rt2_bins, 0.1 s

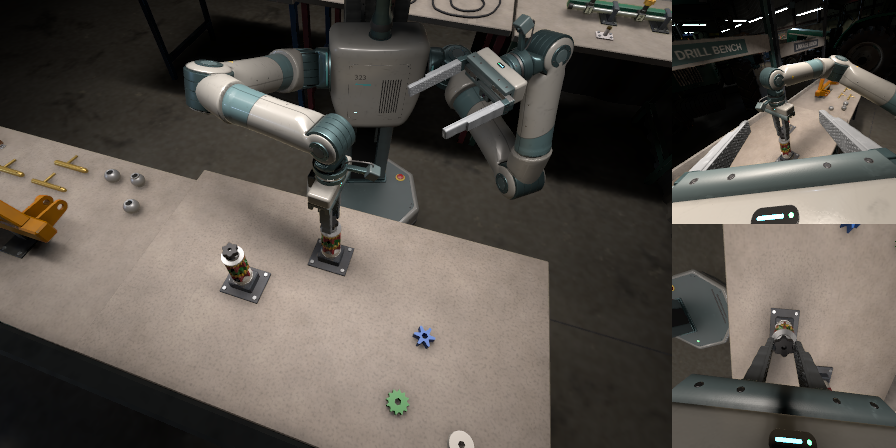R 632 -153 182, 0 -1 -100, 92 -39 0, 37. L 526 50 421, 34 -90 -26, -93 -36 1, 128. Base. Camera 1107 -151 872, -56 1 -83, 2 100 0

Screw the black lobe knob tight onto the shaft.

0 128 128 128 128 130 86 199 128 128 128 128 128 128 0 128 128 128
